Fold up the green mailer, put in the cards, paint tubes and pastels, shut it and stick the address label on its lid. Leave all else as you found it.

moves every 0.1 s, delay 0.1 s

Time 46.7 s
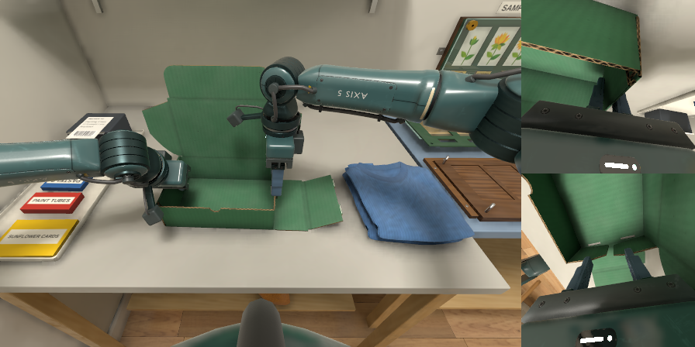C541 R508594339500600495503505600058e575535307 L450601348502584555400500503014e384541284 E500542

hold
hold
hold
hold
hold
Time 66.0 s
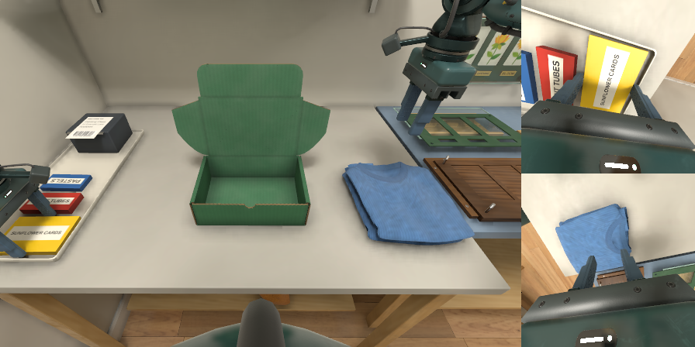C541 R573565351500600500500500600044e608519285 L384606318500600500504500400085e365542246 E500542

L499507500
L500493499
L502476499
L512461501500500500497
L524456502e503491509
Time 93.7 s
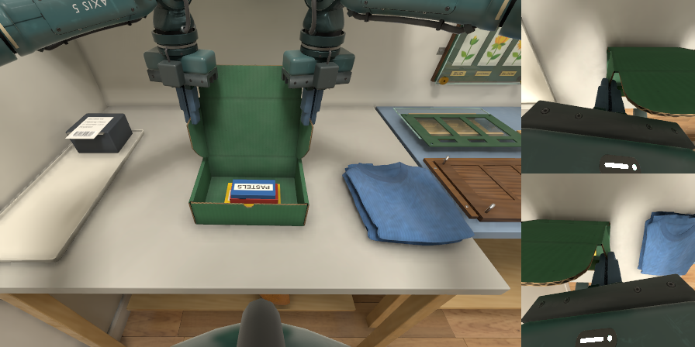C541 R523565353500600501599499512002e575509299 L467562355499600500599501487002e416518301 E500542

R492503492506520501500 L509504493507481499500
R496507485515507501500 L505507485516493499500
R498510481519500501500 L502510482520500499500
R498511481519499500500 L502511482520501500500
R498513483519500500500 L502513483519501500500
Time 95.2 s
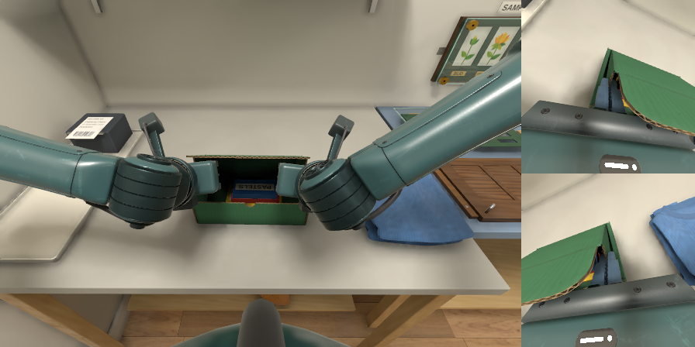C541 R520583333501560580599508493002e578502294 L469582336500560580599491506002e397526293 E500542

Re497498500
hold
hold
R500500500500500500500 L502499501
hold
hold
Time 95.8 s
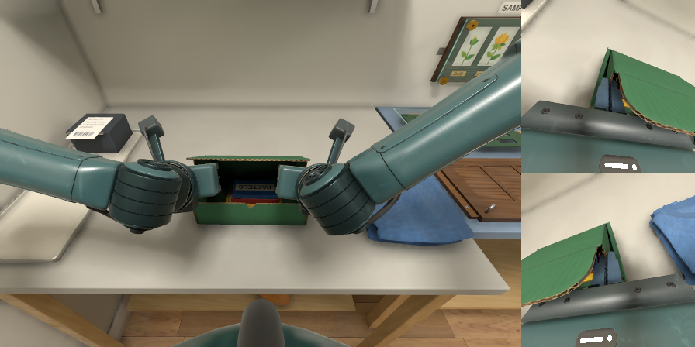C541 R520583333501560580599509492002e578502294 L469582335500561580599491506002e397526293 E500542

hold
R500500500500500500500
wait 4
R500500500500500500516
hold
hold
hold
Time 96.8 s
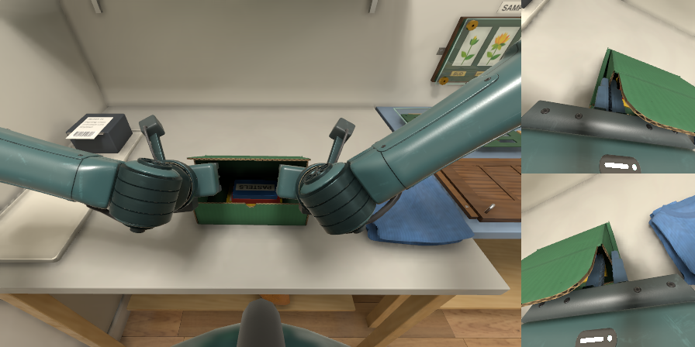C541 R520583333501560580599509492018e578502294 L469582335500561579599492506002e397526293 E500542

R500495493500497497500
R499486479500493493500
R512482476495494492500e516478479 L500500501501500500500
R535487485485497496500e549484464
R548491497477499500500e573503457
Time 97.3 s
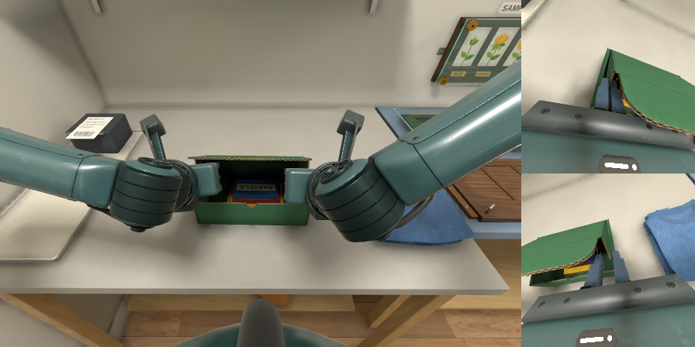C541 R527577326501568574600499499018e588495285 L470582336501561580600492505002e398526293 E500542

R548490504472500501500e567514459
R534490517473500501540e539516477
R513492537480499501540 L499500500
R497497551485499500540
R486501554487499500540
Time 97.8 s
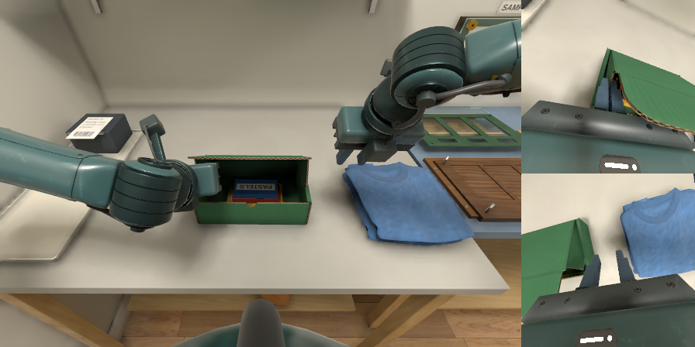C541 R541573340500592539600500499037e602502279 L469581336501561580600492505002e397526293 E500542

R479506552487500500540
R472510548487500499540
R466515542488499499535
R462519535488499500500
R459524527488500500500 L500498501499500500500
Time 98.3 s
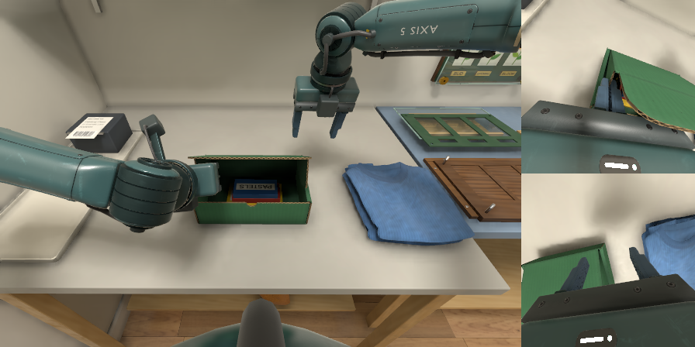C541 R526579364500599515600501499082e576513301 L469581336500560580600492506002e397526293 E500542

R456528516488500499500 L500495502495500500500
R457535506490500499500 L500492504492500500500
R463546498495500500500 L499489506488500500500
R473548493 L499486507486500500500
R485531489500500499500 L500487507487499500500
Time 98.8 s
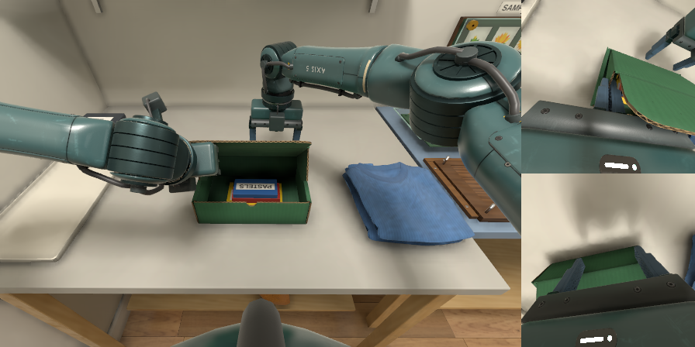C541 R505600367500600500600500499090e550531308 L469576338500575566600494507002e396521290 E500542

R495511488 L501490506491499500516
R500502492 L501494503496500500500
hold
R500500499 L500501501
L500497498500501501500e500494498
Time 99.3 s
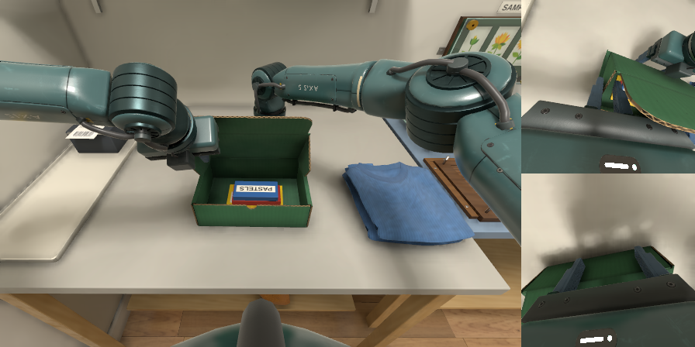C541 R504603364500600500600500499090e552531308 L469574339500580559600494508018e397519290 E500542

L500485488499505504500
L503472479500508506537
L512465475500506504500
L522463474
L531465477
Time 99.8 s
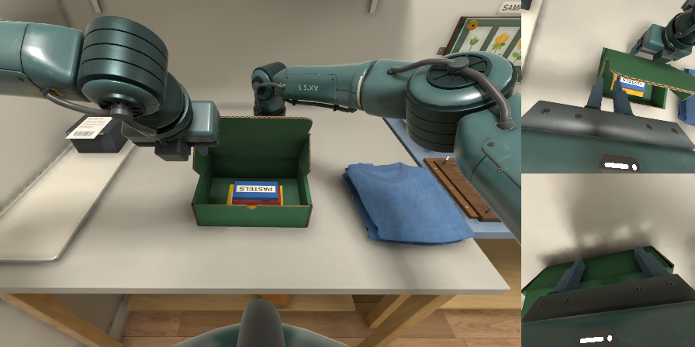C541 R504603364500600500600500499090e552531308 L475559329501581559600500499018e400510288 E500542

L538468483e536471507
L544473492e544474509
L546478503e546482510
L545483517
L538488523
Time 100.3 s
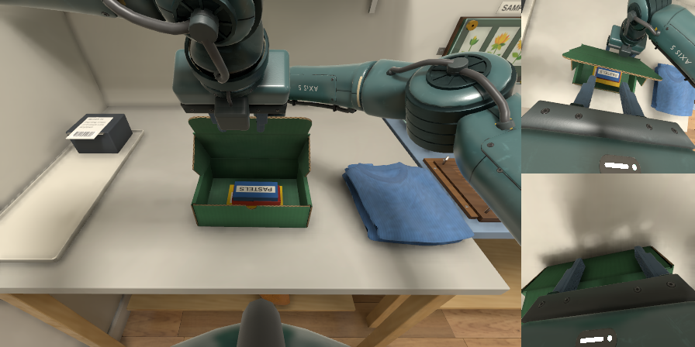C541 R504603364500600500600500499090e552531308 L495546326500581559600500499048e418499292 E500542

L520494515
L505498505
L499500501
hold
hold
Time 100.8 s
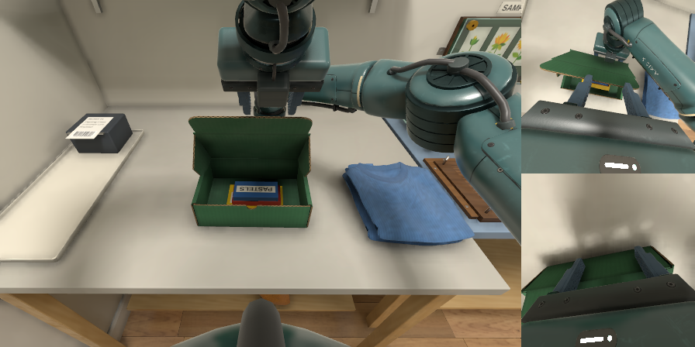C541 R504603364500600500600500499090e552531308 L503544331500581559600500499055e428498294 E500542

hold
L500500501
R501500501
hold
hold
R502498498 L502503500
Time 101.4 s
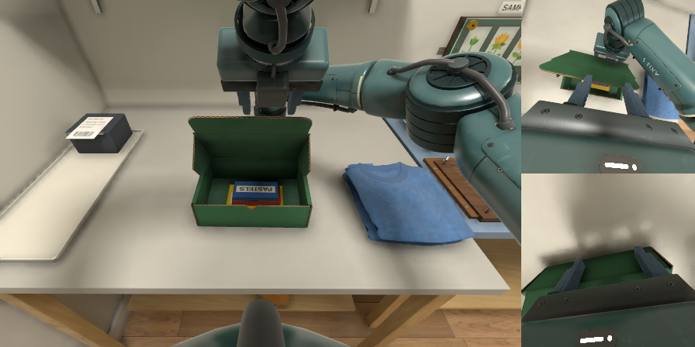C541 R504603364500600500600500499090e552531308 L503544331501581559600500499055e427498294 E500542

R504495496500501500500 L503507501500501500500
R503496497 L503508502
L501508503
hold
hold
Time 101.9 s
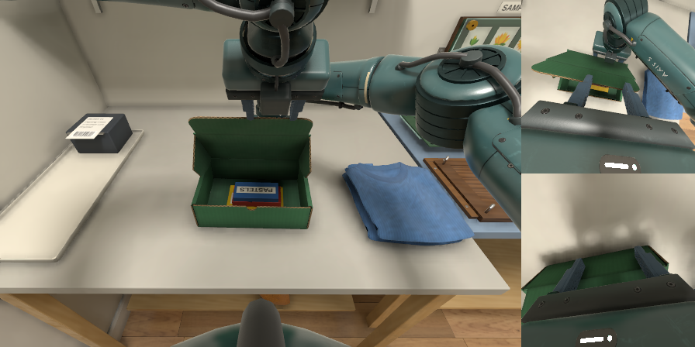C541 R506601363500600500600500498090e554530308 L504546332501581559600500498055e428500296 E500542

hold
R501501499500501500500 L499508496
R502502499 L499512490500501501500
L499517487
R501503499e499498500 L499522487
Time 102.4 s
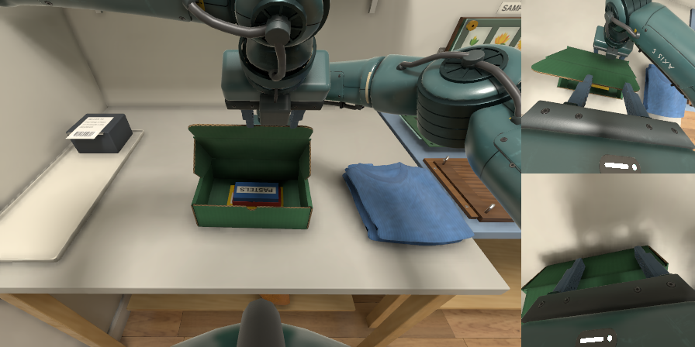C541 R506601363500600501600500498090e555530308 L504549329502581559600500497055e428500296 E500542

L499527490
R501504499 L499532494
R501506499 L500536501
R500507498 L500537507
R500508498 L500532507e505511507
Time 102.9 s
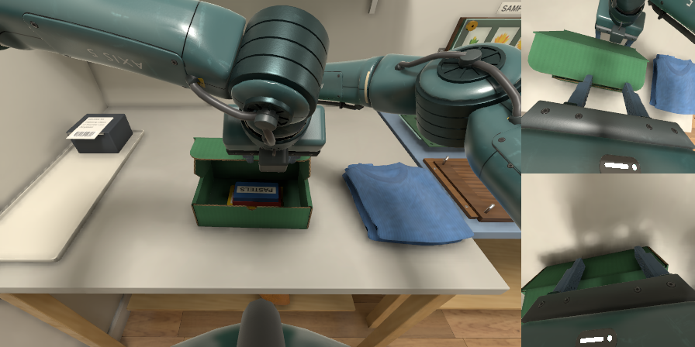C541 R506602363501600500600499498090e554529308 L504564324501581559600500497055e430505299 E500542

R500508498 L500529506500500500500
R500512499 L500528505498500500500
R500516499 L500528503496500500500
R500514501502501501500 L500527501494500500500
R500511502505501501500 L500526498491500501500
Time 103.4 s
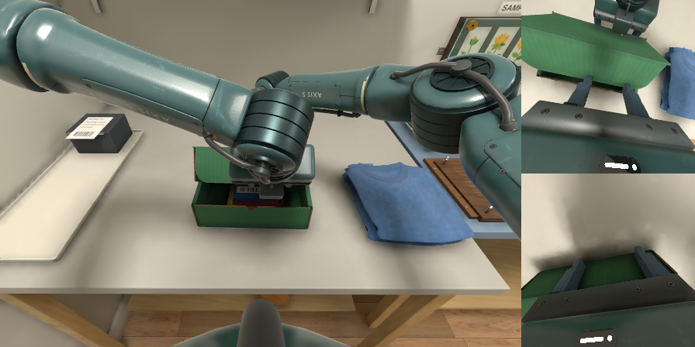C541 R506607363500600501600500498090e554532308 L504578326502583555600500497055e431511302 E500542

R500508503507501500500 L499524498489500501500
R500507504507500500500 L499520498489500500500
R500507504507500500500 L499516499490500500500
R500506504507501500500 L500513499491500500500
R500505504507501500500 L500511499493499500500
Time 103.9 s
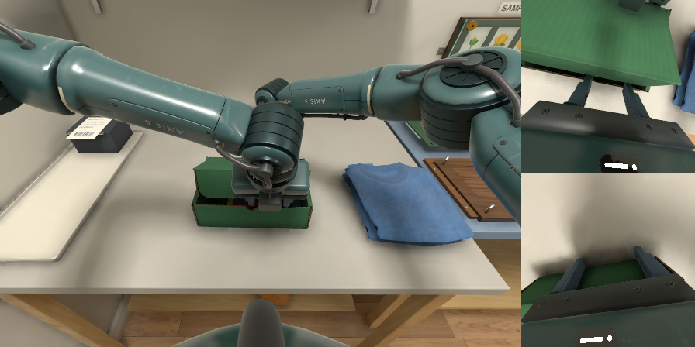C541 R506609365501599513600500497090e556530308 L504590324501593537600500497055e430520305 E500542

R500506504507500500500 L500509499495500500500
L500505500497500500500
hold
R500505501
hold
L499500500
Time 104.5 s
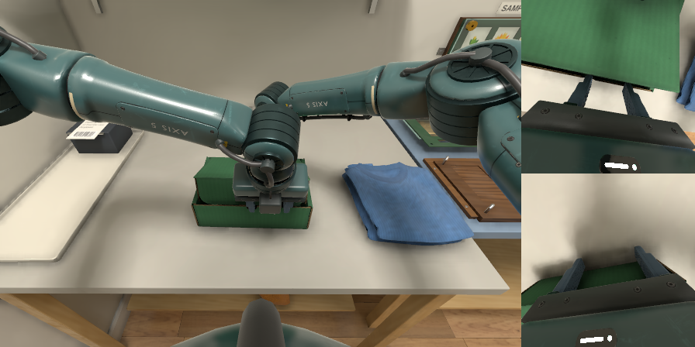C541 R506609366501598518600500497090e557528308 L504592323501595532600500497055e430522306 E500542

R500505502503500500500 L496497491
R500506503504501500500 L491492484501499500500e492490496
R501505505506501500500 L475484488502494496500e472488490
R500506506509500500500 L458479497504488492500e449489482
R501506507510500499500 L450479505505486490500e439494475
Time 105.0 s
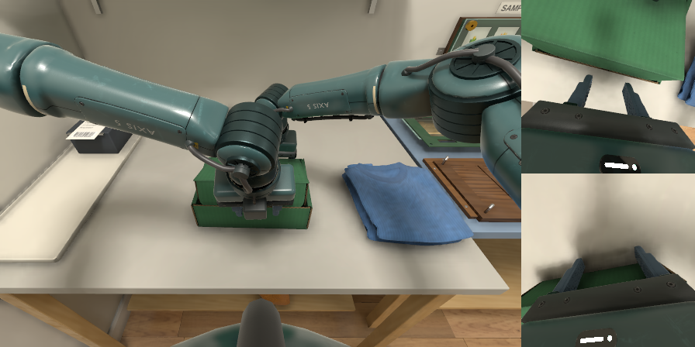C541 R506609367501597523600500497090e557528308 L496587318503594535600495503055e424519304 E500542

R500502505508500500460 L449482510505486490500e438500470
R500486501505500500500 L449484513505486490500e440506465
R501470495 L449486515505486490500e445511461
R504464490498500500500 L449488517505486490500e450514458
R509468488492500500500 L449489519505485490500e456516457
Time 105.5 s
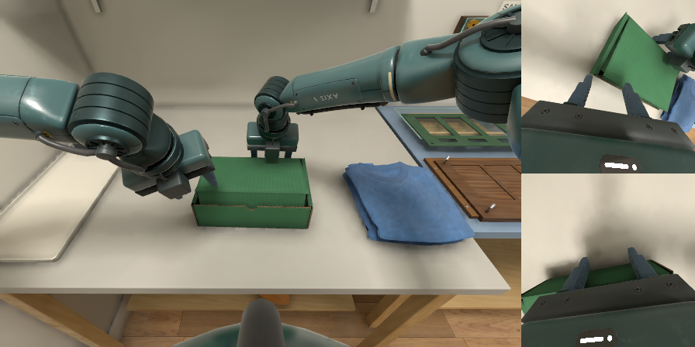C541 R507599366501595530600500497060e561518305 L465577325511587547591472530055e386521281 E500542

R510473487490500501500 L450492521505485490500e464518458
R510474483490500501500 L450494522505486490500e470518458
R506478467489500500500 L450494523505486490500
R500486450488499500500 L451495524506485490500
R498499442488500500500 L451497525506485490500
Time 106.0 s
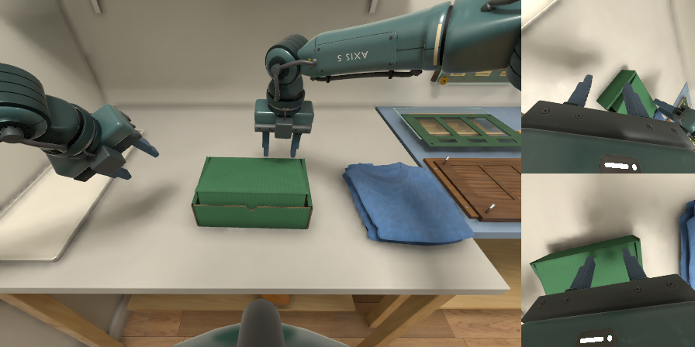C541 R511586351500599510600500497050e569511301 L437573338514580559572451549055e370531259 E500542

R498510446489500500500 L452498526505486490500
R499521466493500500500 L452500527505486490500
R500525488 L453501528506486490500
R500519498 L453503529506485489500
R500506500499500500460 L453504530505485489500
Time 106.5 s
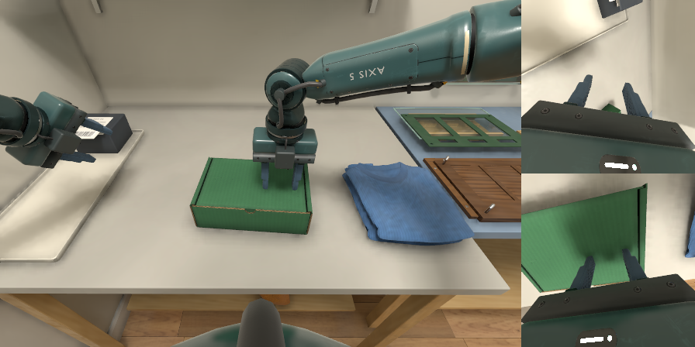C541 R510593336500600501600500497050e572512301 L411573353512570570546434559055e367537250 E500542

R500492500499500500460 L455506531505486490500
R501479501499500501460 L456509532505486490500e502500506
R511474510500500501461 L457512531505486490500e503498511
R520480516 L460514532506486490500
R515490513 L464522533506485490500
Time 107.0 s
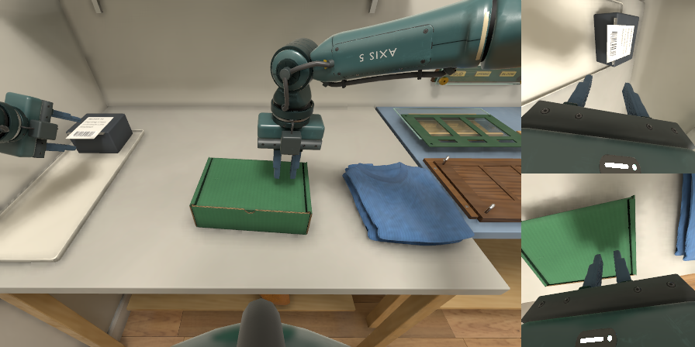C541 R514585338500600500600500497016e574510300 L389578368506563578518423561055e367538252 E500542

L469526531505486490500
L483518519503492494500
R500500500
L501500500
hold
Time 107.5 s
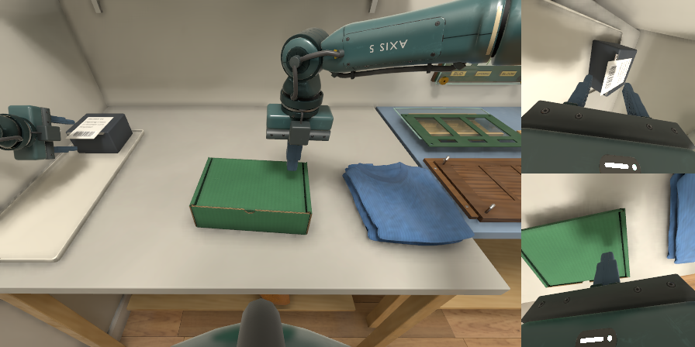C541 R516584340500600500600500497000e576510299 L378586378500557582500418557055e370540260 E500542

L501501502
L501500512
L501499521
L501500517
L500500509500500500494
